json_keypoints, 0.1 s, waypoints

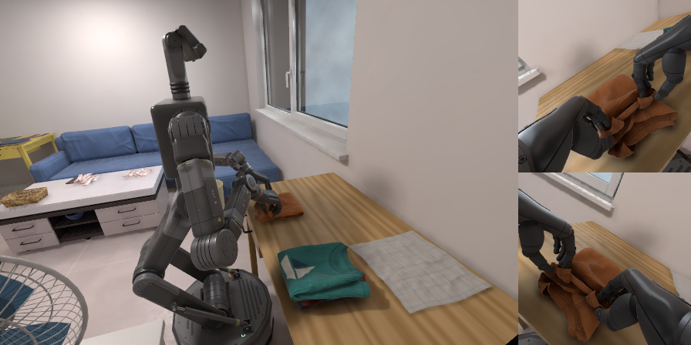R 272 -53 809, 4 25 -97, 98 19 9, 15, tips 15 31 124, 21 59 127, 4 63 126, -13 63 123, -30 65 110. L 276 76 809, 2 -25 -97, -95 29 -9, 15, tips 15 -31 124, 21 -61 126, 4 -62 125, -13 -63 123, -29 -64 110. Base. Camera 61 -916 1362, 19 90 -39, 97 -23 -7
{"right": {"points": [266.9, -82.8, 924.8, 254.6, -56.1, 807.1, 289.1, -49.4, 810.3], "thumb": [14.7, 30.6, 124.2], "index": [21.3, 59.1, 127.2], "middle": [4.0, 62.7, 125.8], "ring": [-12.8, 63.0, 122.6], "little": [-29.7, 65.4, 110.1]}, "left": {"points": [274.1, 106.1, 925.1, 259.6, 80.8, 807.4, 293.2, 70.6, 810.7], "thumb": [14.8, -30.9, 123.9], "index": [21.1, -60.8, 125.8], "middle": [3.7, -61.6, 125.0], "ring": [-13.3, -63.3, 122.5], "little": [-29.1, -64.3, 110.3]}, "base": [0.0, 0.0, 0.000]}

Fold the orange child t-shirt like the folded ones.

{"right": {"points": [261.2, -82.4, 924.9, 239.3, -57.5, 806.4, 292.4, -47.2, 811.2], "thumb": [15.2, 22.5, 124.4], "index": [21.1, 71.7, 126.1], "middle": [4.1, 71.6, 125.7], "ring": [-12.3, 69.4, 121.6], "little": [-28.6, 71.4, 109.8]}, "left": {"points": [268.9, 106.3, 924.7, 245.3, 83.8, 806.2, 296.5, 68.3, 811.1], "thumb": [15.1, -21.5, 124.3], "index": [20.9, -70.8, 124.8], "middle": [4.3, -70.6, 125.0], "ring": [-12.2, -69.2, 121.4], "little": [-27.7, -73.0, 109.0]}, "base": [0.1, 0.0, 0.000]}
